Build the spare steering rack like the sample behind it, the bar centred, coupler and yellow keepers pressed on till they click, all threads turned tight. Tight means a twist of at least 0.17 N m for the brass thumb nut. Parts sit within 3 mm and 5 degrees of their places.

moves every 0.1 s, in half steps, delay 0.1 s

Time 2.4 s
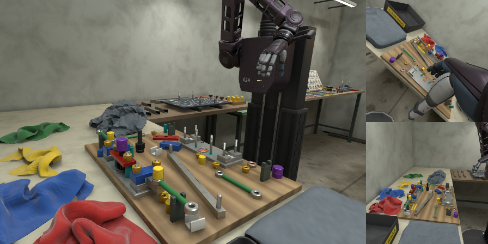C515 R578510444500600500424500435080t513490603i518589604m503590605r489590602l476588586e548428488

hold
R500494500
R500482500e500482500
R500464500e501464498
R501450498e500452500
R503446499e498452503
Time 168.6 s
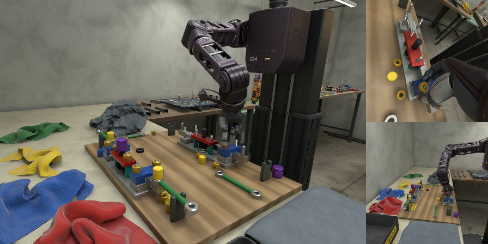C515 R534561409495598480522521595023t513521604i520557606m505557606r492533555l482533550e512482447

R502500501500510500500t500499500i500493500
R503500499500520500500t500505499i500497499m500497499e493508507
R506500499499552502500t501511497i499495498m500495497r500500498l501501498e480528521
R506500499499584502500t502517495i499494497m500493496e467548538
R506500499500604500500i499493497r500500497e461548549
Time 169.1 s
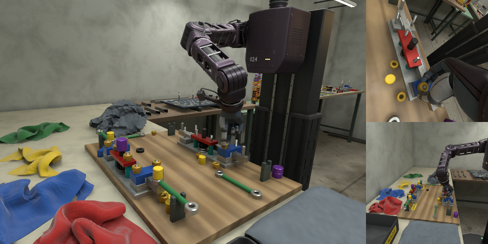C515 R534561409492598481538521590016t512523604i520552606m505552606r492533555l482533549e511484449

R504500498498610499500i499492497l500500498e460538550
R504498498500612500500r500500498
R504498498500612500500r500500498l500500498
R504498498500610500500
R504498498498610499500m500493498r500500498l500500498
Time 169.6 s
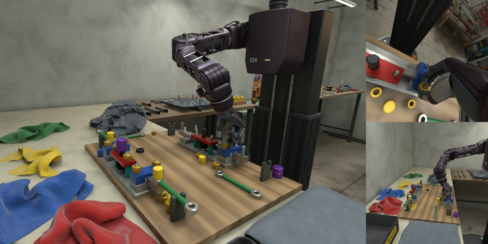C515 R534561408479598495595521524015t512524604i521552605m505552605r492533551l482533546e501492460

R504498498498612499500
R502498497498608499500t504515496r500500498l500501498
R503498499501582498500
R503498499501548498500
R504500500500528500500m499493497r499501499l500501499
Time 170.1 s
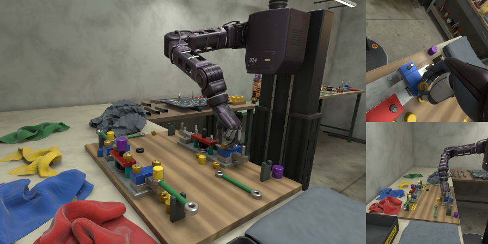C515 R534561408483598511579520443015t512524604i521551605m506552605r492533549l482534544e494488469

R504498500500522500500
R504498500500520500500
R518498497500516500500e505560519
R511498497500518500500t504516495i498493498r500501499e519636549
R502498501500522500500e529648555
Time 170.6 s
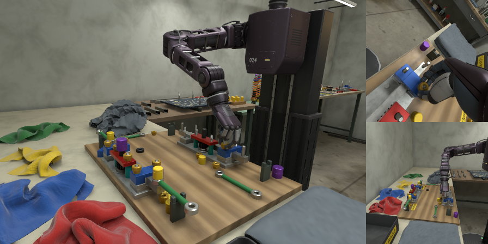C515 R535561408486598514567520428015t512523605i520550604m505551605r491534548l482535543e494490471

R497500501502524501500i499499500m500497499e535610538
R503500499501522503500t505518494i499496499m500495498r500501500e542586523
R500500500502518501500t504517495e541572518
R502502501502512501500r500501500
R502502501
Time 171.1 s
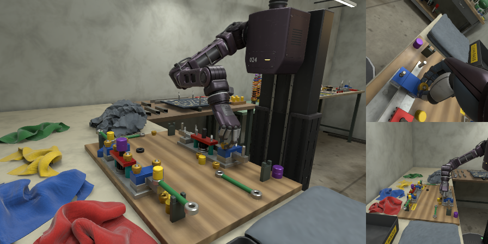C515 R534560408490598517552519417015t513524605i520551605m505551605r492536547l482535543e503519481

hold
hold
hold
R502500501502494501500t502513496m500495498
R504500500500484500500t501505499i500498500m500498500
R504500500502450501500t500499500i500501500m500501500e484464481
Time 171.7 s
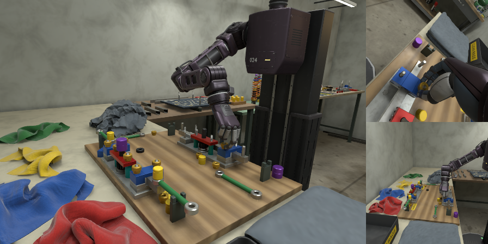C515 R534560408489598517553520418015t514524605i520551605m505552605r492536547l482535543e503519481

R505500503502414501500t500497500i500503500m500503500e470426461
R503500502502392501500t500496500i500505500m500505500e474410447
R503500502500388500500e490418440
R503498502500386500500t500499500i500504500m500503500e503422434
R502498504500386500500t499500500r500498502l500500502e515420429
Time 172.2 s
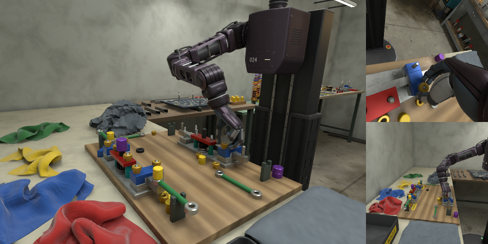C515 R535561408480598505595521477024t514519605i520556606m505557605r492536547l482535543e499504471

R501498503500386500500t499501500r500498506l500498504e527420425
R501498503500386500500r500500504l501497504
R501498503500388500500r500500503l501498504
R500498504500386500500r500500502l500500502e539480451
R498500503500386500500l500500502e541458448
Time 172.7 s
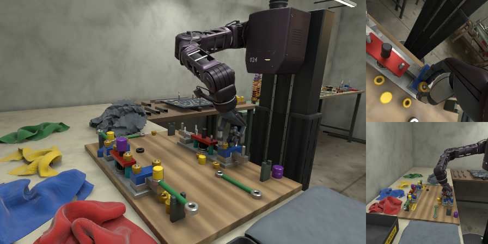C515 R534561408484598486573521565025t513520605i520558605m505558605r492534552l482533548e505490456

R499500502500392500500r500500502e540446454
R500498500502428501500r500500502l500500501
R502498501l500500501
hold
hold
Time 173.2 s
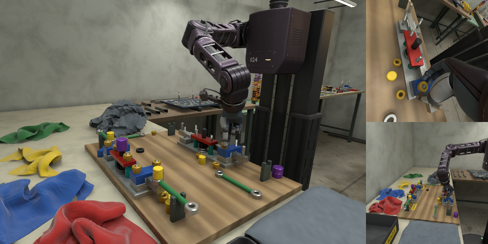C515 R534560409495598480522521595025t513520605i520558605m505558605r492534555l482533550e512482447

hold
R503500499500502500500t500506500i500495500m500495500
R503500499500506500500
R502500501500512500500t500506500i500495500m500495500
R502498501498522499500t500501500i500499500m500495500
R504500500498554499500t500504499i500498499m500499499e479526520
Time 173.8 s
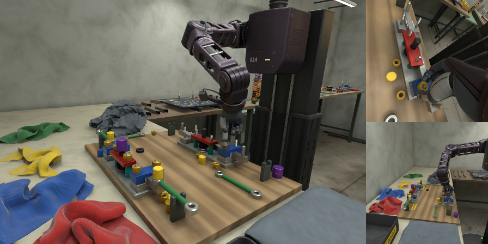C515 R534561409494598480527521594018t512523605i520554606m505553606r492534555l482533550e512482448

R506500499500586500500t501510497i499496498m500497498e467548538
R504500498500606500500t502514496i499494498m500496498r500500497l501500498e462550547
R501498498500612500500t503515495i499494498m500495498
R503498499500614500500t504515495i499493498
R503500499500612500500t504516495i498492498m500494497r500500498l501500498
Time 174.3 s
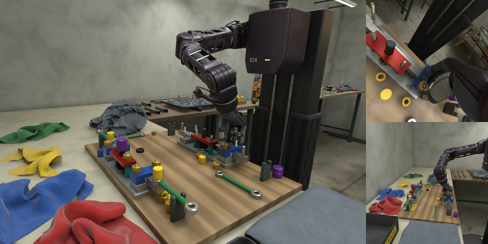C515 R534561408483598488580521556015t511525604i520553605m505552605r492534553l482533548e505490456

R501500498498610499500r500500498
R501498498498612499500r500500498l500500498
R501498498498610499500i499492498r500500498l500500498
R501498498498606499500
R503498499499578497500t505516495r500500498l500501498
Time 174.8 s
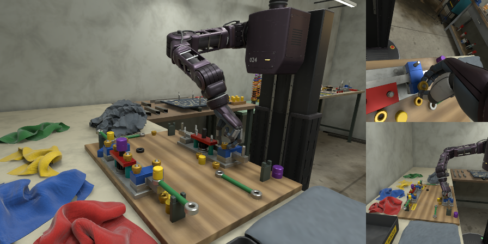C515 R534561408480598507592521468015t511525604i520553605m505552604r492534550l483533546e496488466

R503498499499548497500
R504498500500528500500
R504498500499524502500r500501499l500501499e497500505
R513498498500520500500e497534517
R514498497500518500500e505614545
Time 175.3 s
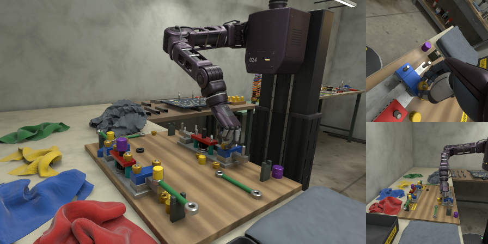C515 R534561408486598514570520431014t512525604i520553605m505551604r492534548l482534544e494484469

R506498499500522500500e520652559
R500498500499526502500t507519495i499497499m500497499r499501499e534638551
R502498501499526502500e546612535
R502498501501518503500i499494498m500495499e544584524
R502500501502510501500
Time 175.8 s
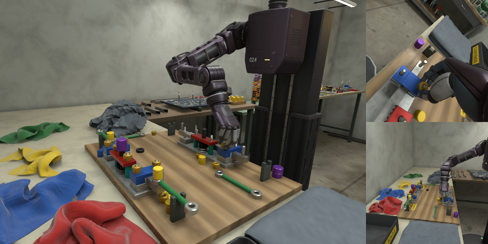C515 R534561408489598516555520419015t513524605i520552605m505551604r491535547l482535543e499512479

hold
Rt503516495i498492497m499493497r500501500l500501500
hold
Rt502512496i499494498m500495498
R504500500499494502500t501504499i500498500m501499500r500499500l500499500
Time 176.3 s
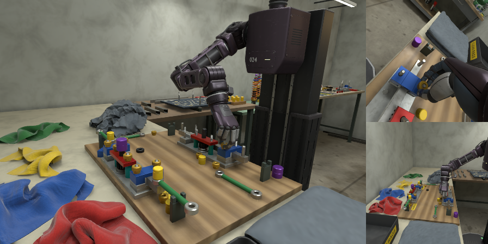C515 R534561408490598517551520416014t514525605i520553605m505551605r491536547l482535543e502518481

R504500500500484500500t500499500i501501500m501502500
R506500501500450500500t500497500i500503500m500504500e485470482
R510500504501412503500t500496500i500505500m500506500e476436462
R507500504499392502500t500496499m500505500r500500503l500500501e477420449
R503498502499386502500t499498499i500502500r500499503l501499505e490420440
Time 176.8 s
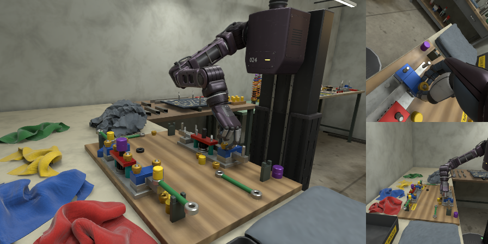C515 R534561408484598513574520436021t514522605i520556605m505555605r491535547l481534543e500512477

R502498501500388500500t499500500r500499506l500500504e503424434
R502498504500388500500l500500502e514420427
R501498503500388500500r500500504l500500501e525426429
R500498504500386500500l500500502
R500498504500384500500e537478450
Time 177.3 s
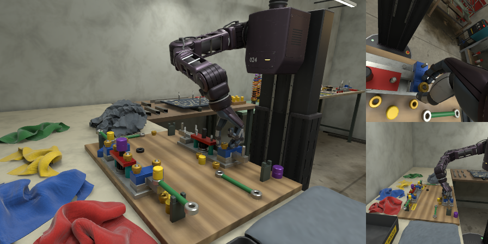C515 R534561408480598494595521524025t513520605i520558605m505558605r492534554l481534547e501493461

R501500503500386500500r500500501e540472450
R499500502499386502500l501500501e540452450
R499500502499394502500l501499501e537448455
R501498503502428501500
hold
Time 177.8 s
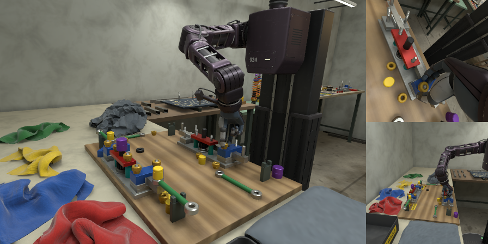C515 R534561409493598480535522591025t513520605i520558605m505558605r492534555l482534549e510484449

hold
R500500500
hold
R503500499t500506500i500495500m500496501
R503500499500504500500
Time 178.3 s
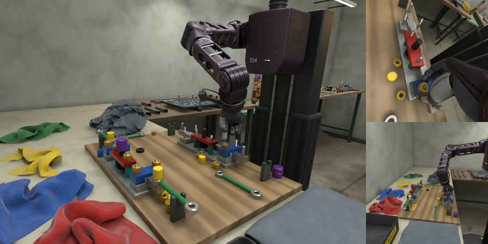C515 R534561409495598480522521595025t513520605i520558605m505558605r492534555l482533550e512483448

R503500499500508500500t500506500i500495500m500495500
R503500502500514500500t500501500i500495500m500494500
R503500502497536501500i499500500m500494500e485516512
R504500500497572501500t500507498i499498499m500498499e471538532
R504500498498598499500t501514496i499496498m500498497r500500499l500500499e464552544
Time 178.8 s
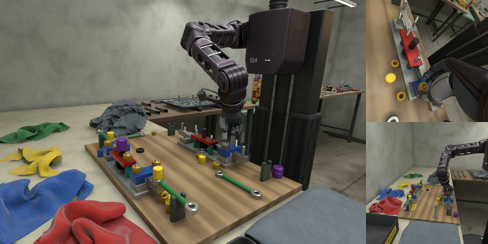C515 R534561409491598480539522590018t512522605i520553606m505552606r492534555l482533550e509486451

R502500497501610498500t502518495i499493498m500496497r500500497l500500498
R504500498501612498500t504519494i499492498m499494497l501500498
R504498498500612500500t504517495l501500498
R504498498498612499500r500500498l501501498
R504500498498612499500t505517495m500494498r500500498l500500498
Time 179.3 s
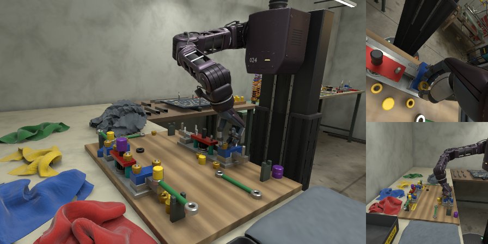C515 R534561408480598493592521532014t511525605i520553605m505552605r492534553l482533548e502490459

R504500498498612499500r500500498l500500498
R502500497500610500500e474484535
R502498497501592498500r500500498l500500498
R504498498499562497500
R504500498498534499500
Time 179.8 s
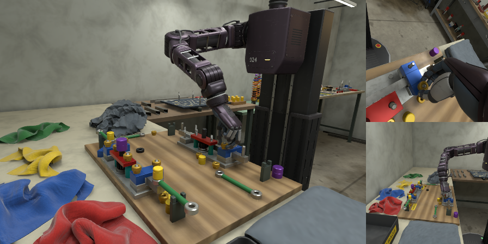C515 R534561408482598511582521446014t511525605i520553605m505552605r492534550l482533545e495487468

R506500499499524502500m500495498r500501498l500501499
R506498499502522501500
R518498494500518500500e502556520
R512498496500520500500e514632551
R503498499500524500500t506519494m500497499r500501499l500501499e528650557
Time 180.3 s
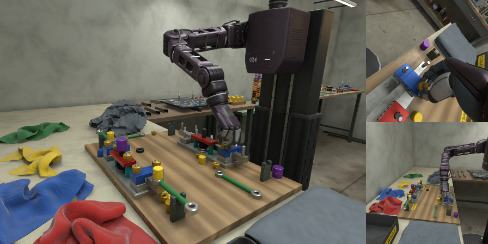C515 R534561408486598515567520428015t511523605i520551605m505551604r492535548l482534543e494489471

R498498499499524502500i499498499m500499500e539622543
R501500498501522503500i499496498m500497499e548600529
R503500499501518503500i499494498r499501500e541572518
R503500499
hold
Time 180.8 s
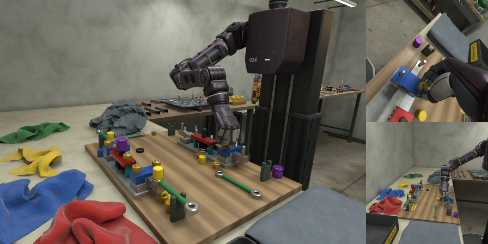C515 R534561408489598517552520417015t513524605i520552605m505551605r492536547l482535542e502518481

hold
R504500500500494500500t502512497i499495499m500498499
R506500499500484500500t500503500i500499500m500499500
R506502501502448501500t500498500i500502500m500501500e483462478
R506502501503412502500t500497500i500504500m500504500e473432460
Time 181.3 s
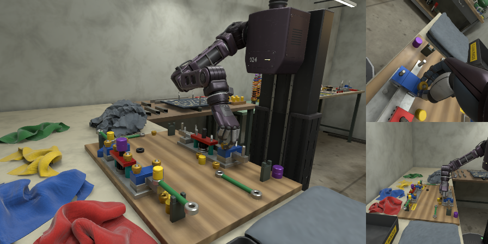C515 R534561408488598516557520420016t513523605i520552605m505552605r491536547l481535542e502516480

R505500503502392501500t500495499i500506500m500506500r500500501l500500501e476418448
R502500504500388500500t500497499i500504500m500506500r500498503l500499503e492426441
R502498504500386500500t500499499m500503500r500499502l501497503e503424434
R502498504500386500500r500499505l500499503e514422427
R501498503500388500500t500501500l501498503e524428430
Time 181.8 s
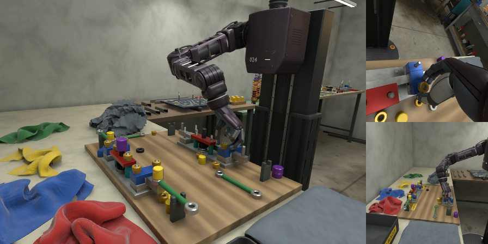C515 R534561408479598502597521487026t513519604i520558605m505558605r491535549l481534545e499501468

R501498503500386500500t500501500r500500502
R501500503500386500500r500500502l501499502e539476449
R501500503500386500500e539472451
R498500503501386503500r500500502l500500501e541450448
R499498502501392503500l500500501e540444454
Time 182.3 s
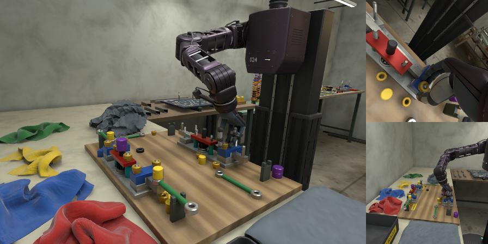C515 R534561408486598484566521572025t513520604i520558605m505558605r491534554l482532548e507490454

R501498503502428501500
hold
Rr500499501l500501501
hold
hold
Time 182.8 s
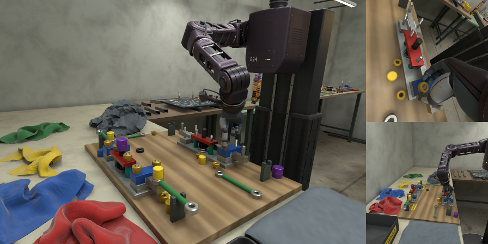C515 R534561409495598480522521595025t513520604i520558605m505558605r491534555l482532549e512483448

R503500499498502499500t500505500i499495500m500496500
R503500499498506499500
R503500499500512500500i500495500m500496500
R502500501500522500500t500499500i500499500m500496500
R504500500500554500500m500496500e480526521
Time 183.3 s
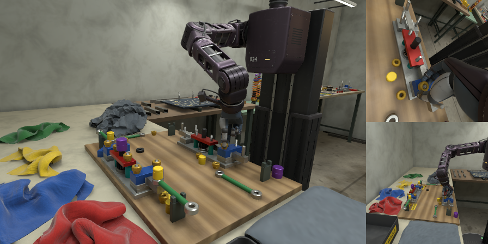C515 R534561408494598480528521594018t513523605i520554606m505554605r491534556l482533550e512483448

R506500499500586500500t500501500i500498500m500501500e468548537
R504500498500606500500t501508498i499496499m500499499r500500499l501500499e463548545
R501498498500610500500t501514497i499493498m500496498r500500497l501500498
R502498497500610500500t502514496i499493498
R504498498500612500500t503514496i499492497m500494498l501500498
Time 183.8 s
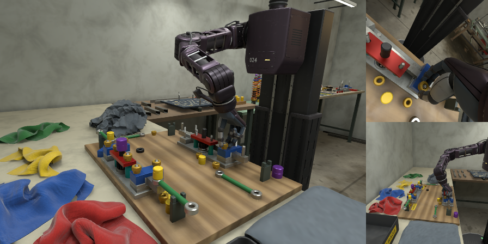C515 R534561408482598489585521548016t511525604i520553605m505553605r491534554l482533549e505491456

R504500498498610499500r500500498l501500498
R502500497498610499500t504514496i498492497r500500498
R501498498498612499500r500500498l500500498
R501498498498606499500
R503498499499578497500t504514496r500500498l500500498
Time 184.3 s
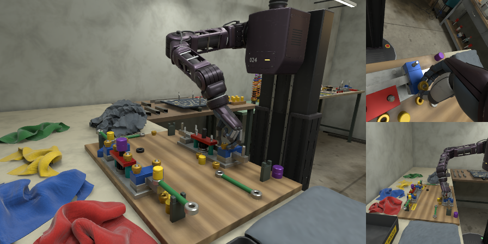C515 R534561408481598508589521459015t511525604i520553605m505552605r492533551l482533546e496489466

R503498499501546498500
R504498500500530500500
R504498500500524500500i499492498r500501498l500501499e497502505
R514498497500520500500t504513496i499493498m500497498e499548521
R512498496500520500500t505514496i499492498m500496498l500501499e510624548
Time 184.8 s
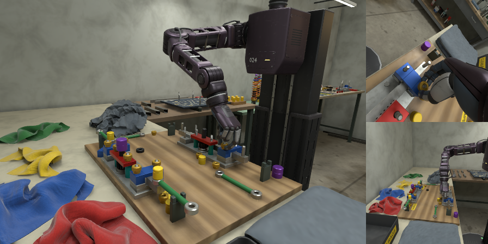C515 R534561408486598514568520430015t511525604i520553605m505552604r492534549l482534544e494485469

R506498499500524500500t505516495i499494498r500501499l500501499e526650558
R500498500500526500500t506518495i500497499m500498500e538632549
R502500501501526503500t506518495r500501499e548608532
R502500501502518501500t506516495i499495498r500501499e541576521
R502500501502510501500t505516495m499497498
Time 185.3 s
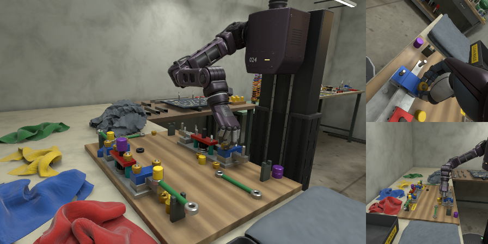C515 R534561408489598516553520417015t512524604i520552605m505551604r492535547l482535543e500514480

Ri498493498r500501500
hold
Rt504512497i499494499m500498500
R504500500500498500500t502507498i500496499m500499500
R504500500500494500500t501502500i500499500m500499500
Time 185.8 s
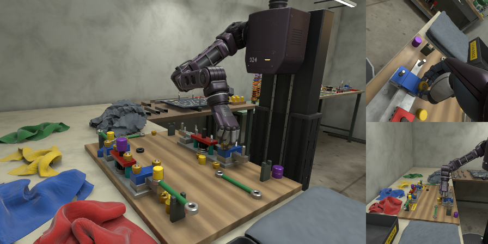C515 R534561408489598517551520416015t513524604i520553605m504551604r492536547l482535543e503518481

R504500500500478500500t500499500i500502500m500501500
R506500501501442503500t500497500i500504500m500504500e484464476
R508500502501408503500e472428457
R503498502501390503500e476414443
R501498503500388500500e491418438
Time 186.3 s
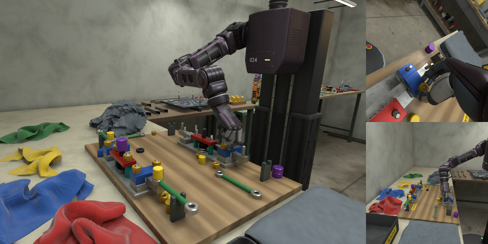C515 R535561408482598511582521446022t512521605i520557605m504555604r492536547l482535543e500512477

R502498504500386500500e506424433
R502498504500388500500m500501500r500498502l500500502e517424431
R501498503502386501500i500501500m501502501r500499503l500499503e530428424
R499498502502386501500
R501500503500384500500r500499505l501499504
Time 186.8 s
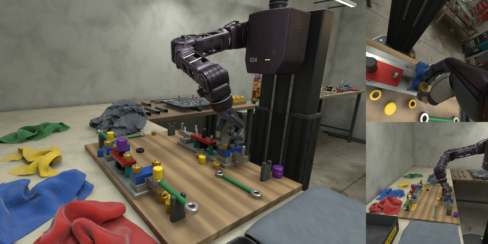C515 R534561408480598492591521536024t512521604i520557605m505557605r492535549l481534545e502493461

R500500504500384500500m500501500l500500503e539472451
R500500504499386502500r500499504e539448451
R499498502499400502500l500500501e536448456
R502498501500438500500r500500502l501499502
hold
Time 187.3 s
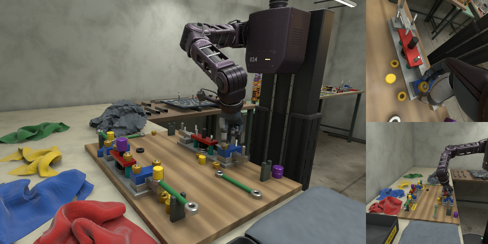C515 R534561408494598479527522594025t512521605i520558605m505558605r492533555l482534549e511484449

R500500500500496500500
R500500500
Rt500503500i500497500m500498500
R502500501500502500500t500505500i500495500m500496500
R502500501500504500500t500505500i500495500m500496500
